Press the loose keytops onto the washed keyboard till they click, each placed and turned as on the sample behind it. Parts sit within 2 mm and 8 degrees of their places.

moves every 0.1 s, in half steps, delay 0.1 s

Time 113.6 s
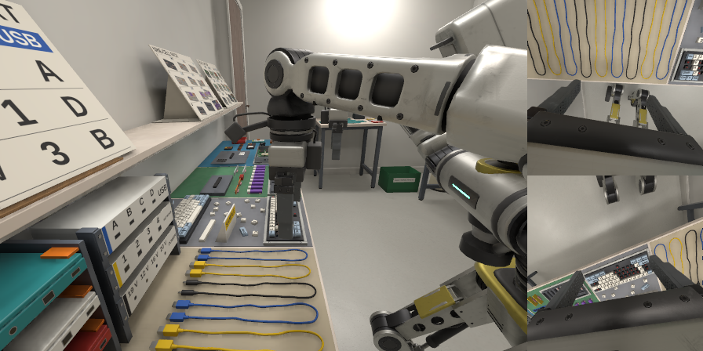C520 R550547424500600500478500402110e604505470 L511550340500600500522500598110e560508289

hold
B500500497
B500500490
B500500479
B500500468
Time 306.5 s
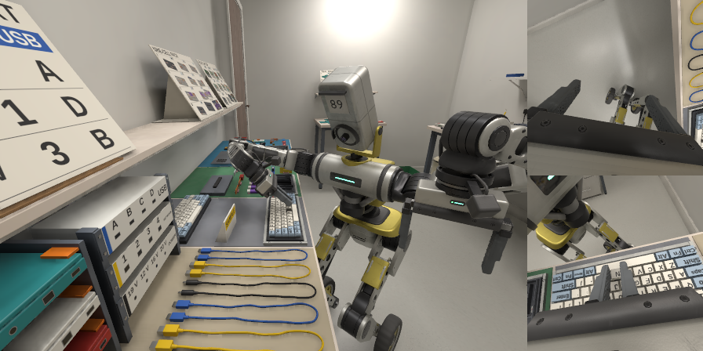C520 R520594439571570498497500400017e468562511 L577572340500600500417500556110e642540364

hold
hold
R500510500
R501518502
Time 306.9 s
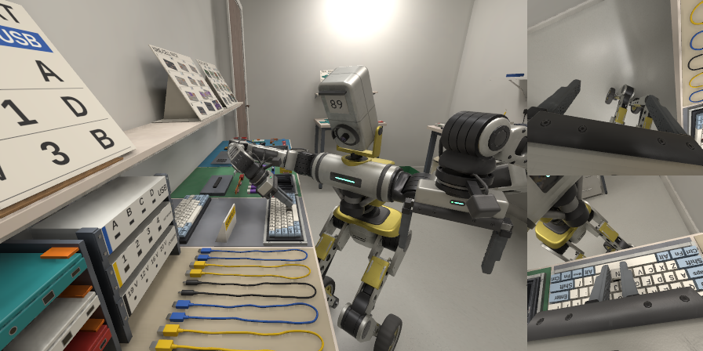C520 R520595439572570497497500400017e468563511 L577572340500600500417500556110e642540364

R501518502
R500512500
R500506500
R500502500500500500510
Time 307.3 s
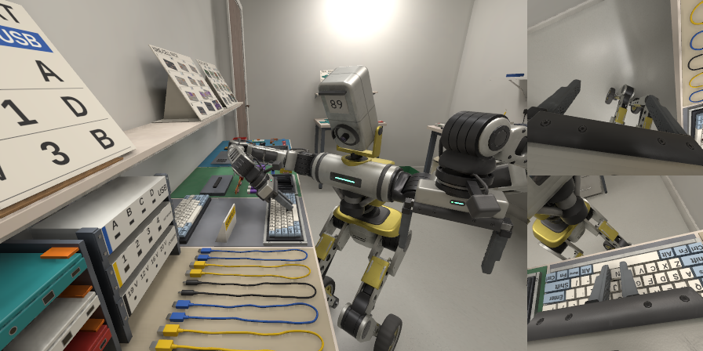C520 R520598439572570497497500400017e468564511 L577572340500600500417500556110e642540364

R500502500500500500505
hold
hold
hold
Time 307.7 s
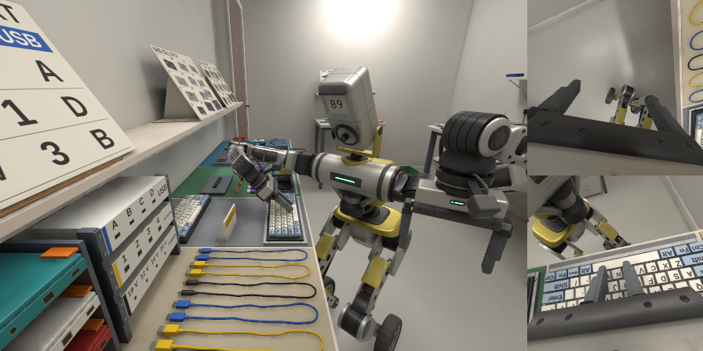C520 R520598439572570497497500400027e467564511 L577572340500600500417500556110e642540364

R500500500
R500498500
R499490498
R499484498
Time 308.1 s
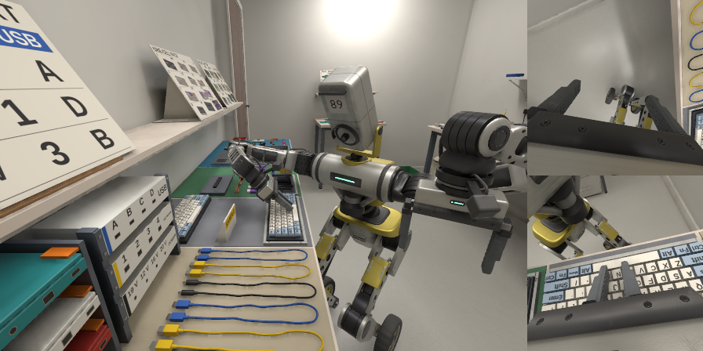C520 R520597439572570497497500400022e468564511 L577572340500600500417500556110e642540364

R500488500
hold
hold
R500500500500500500478
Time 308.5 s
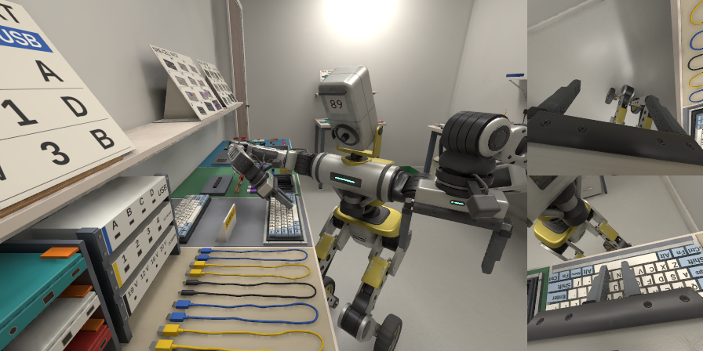C520 R520596439572570497497500400022e468563511 L577572340500600500417500556110e642540364

hold
hold
hold
R500502500
R500510500
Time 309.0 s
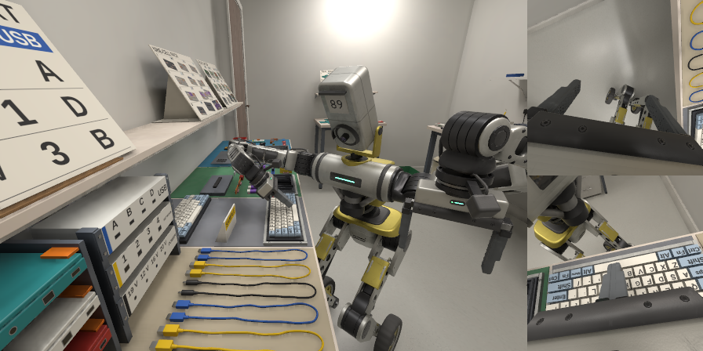C520 R520596439572570497497500400000e468563511 L577572340500600500417500556110e642540364

R500520500
R498524501
R498524501
R500524503
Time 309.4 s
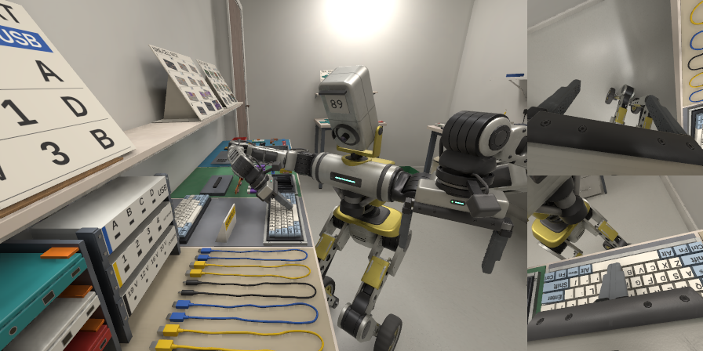C520 R520598439572569497497499400000e467565511 L577572341500600500417500556110e642540364

hold
hold
hold
R500502500
R497482500503502503533e504480499
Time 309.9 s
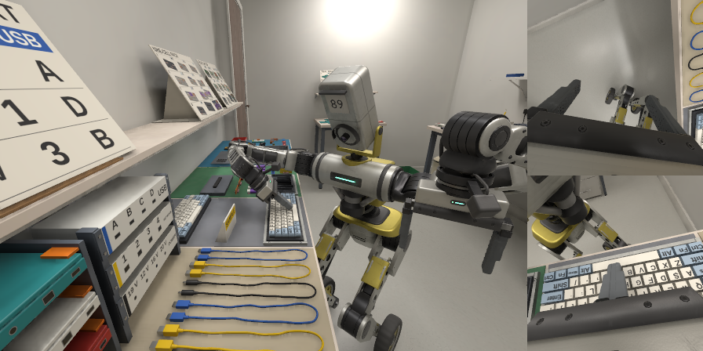C520 R520598439573569496496499400000e467565512 L577572341500600500417500556110e642540363

R490462498501512502500e506480513
R475454498500526503500e508486532
R446458495500542503500
R421464490501554502500
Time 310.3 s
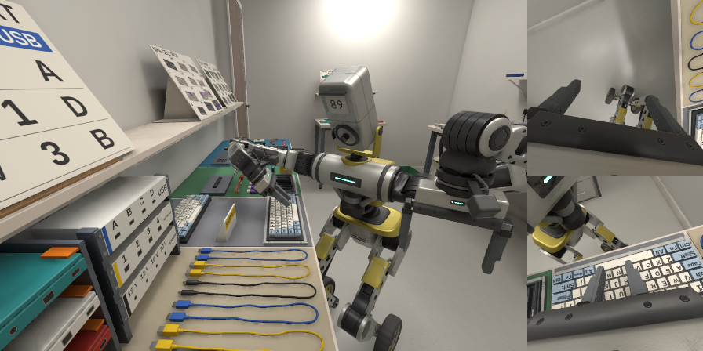C520 R516591439570570487482500402033e469562518 L577572340500600500417500556110e642540364

R399472488501562502500
R383478485501570502500
R372486484501576502500
R365492482500578500500e516506541
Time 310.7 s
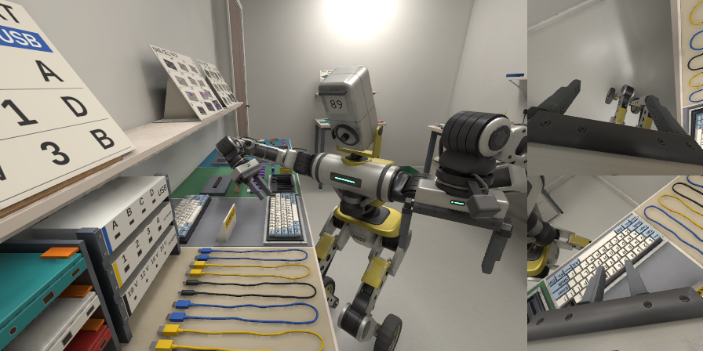C520 R496585436558571460443500418033e472564528 L577572340500600500417500556110e642540364

R361498477500580500500
R360504476498580501500
R360510476501578502500
R360512476501574502500
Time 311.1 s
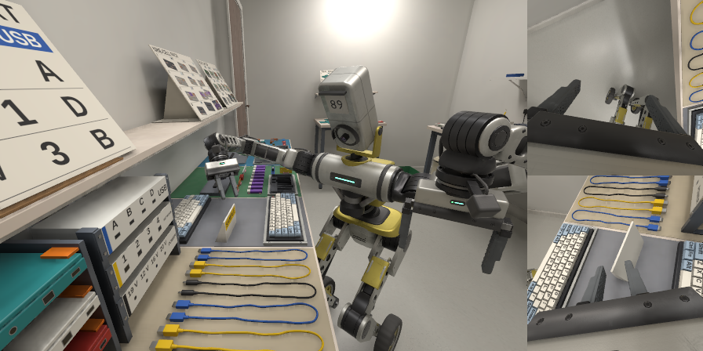C520 R462585431520571432404500472033e474565533 L577572340500600500417500556110e642540364

R362514472501568502500e490480469
R362518472503562500500
R366518471506554501500
R374524470506548501500
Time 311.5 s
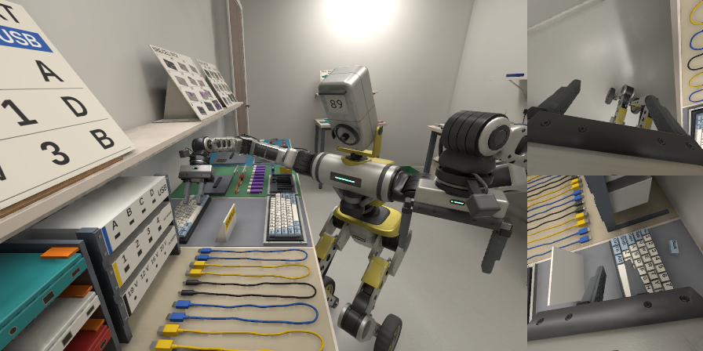C520 R435587426489572431401501517033e472562528 L577572340500600500417500556110e642540364

R385530471506540501500
R400536474506532501500
R425544476503524500500
R451546481503516500500
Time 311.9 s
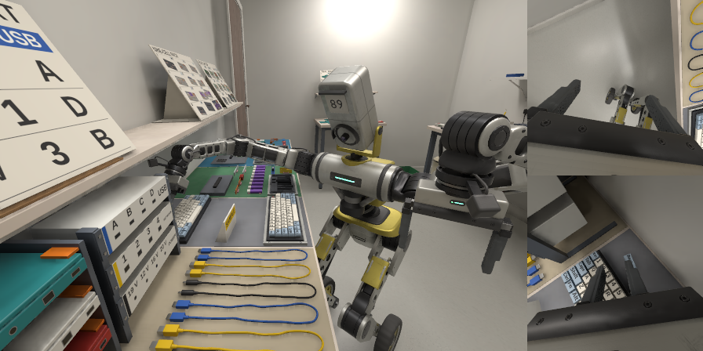C520 R407594420468575442412501548033e468561508 L577572340500600500417500556110e642540363

R474534488501508502500
R493518495
R500506500
hold
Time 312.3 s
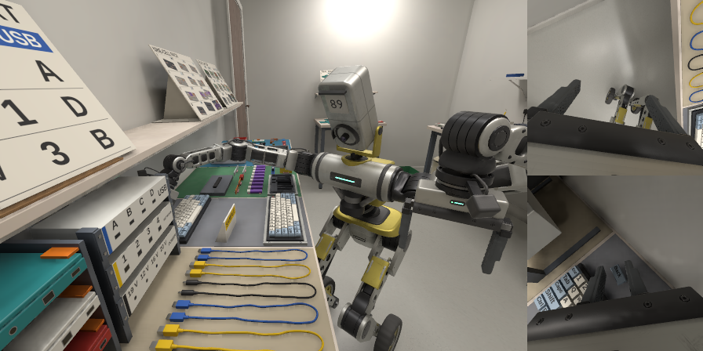C520 R402600418465575444415500553033e467562505 L577572340500600500417500556110e642540363

hold
R502514499502496499500
R500526497502494499500
R499524498500494500500
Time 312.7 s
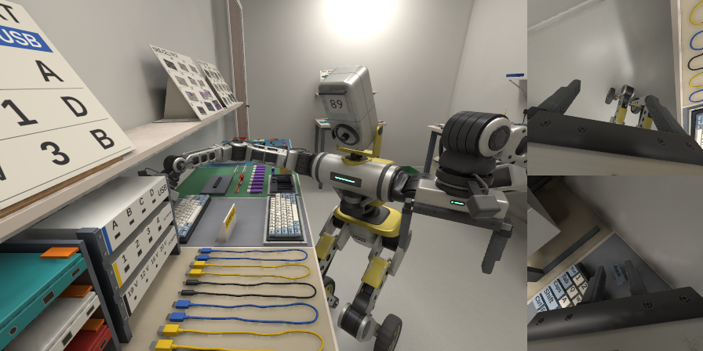C520 R402601418466575444415500552033e467563505 L577572340500600500417500556110e642540363

R500514500
R500506500
R500502500500500500482
R500500500
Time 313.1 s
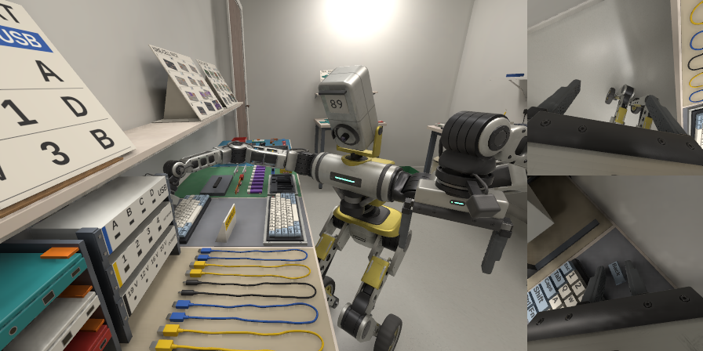C520 R402605418467575443413500550033e467565505 L577572340500600500417500556110e642540363

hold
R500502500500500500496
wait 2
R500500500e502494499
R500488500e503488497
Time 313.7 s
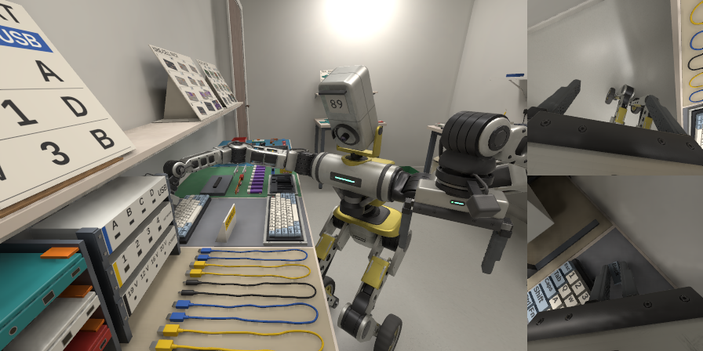C520 R402605418467575443413500550017e467565505 L577572340500600500417500556110e642540363

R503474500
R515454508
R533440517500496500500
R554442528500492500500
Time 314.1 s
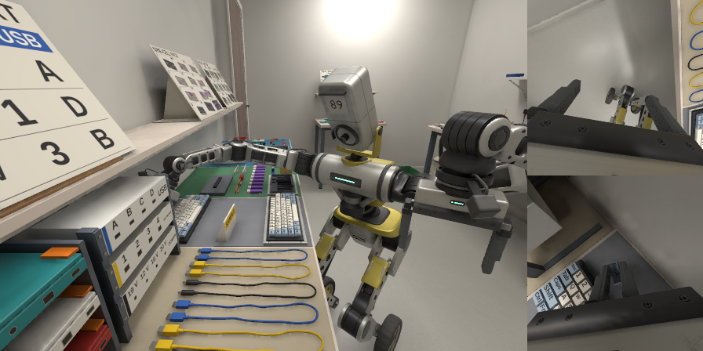C520 R403599419467575443413500550018e468561506 L577572340500600500417500556110e642540364

R573454535500490500505
R589470541500490500500
R600486545500488500500
R608504548500486497500
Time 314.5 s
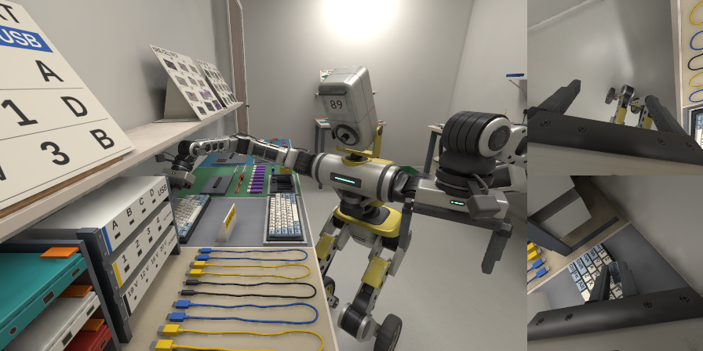C520 R419589426470575441410499544017e471559521 L577572340500600500417500556110e642540364

R610514551500486497500e527528579
R609524550502486499500
R605530548502486499500
R592534545502488499500
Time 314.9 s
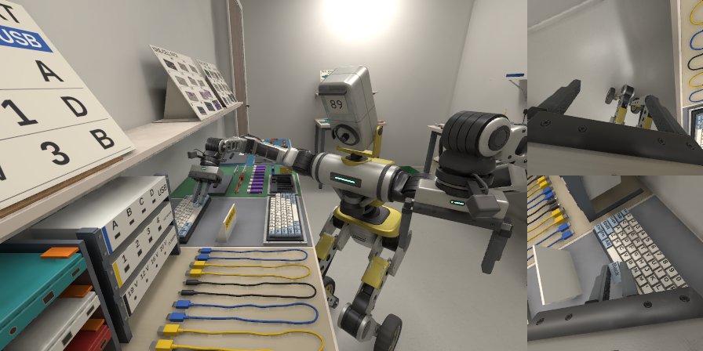C520 R445592439477575438406499534017e478568542 L577572340500600500417500556110e642540364

R580534540500488497500
R564532533499490498500
R546530524500494500500
R524530514502496499500
